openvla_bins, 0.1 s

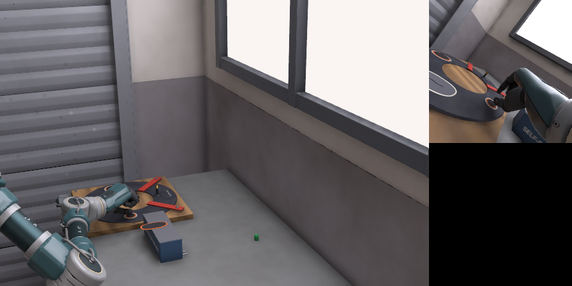R -245 188 1705, 45 49 75, 42 -86 30, 2, tips 15 34 125, 16 59 125, 6 44 74, -10 40 66, -21 39 59. Base. Camera 783, -2 -94 -33

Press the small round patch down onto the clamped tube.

127 130 128 128 128 128 4 128 128 128 128 128 128 128 128 128 128 128 128 128 128 128 128 128 128
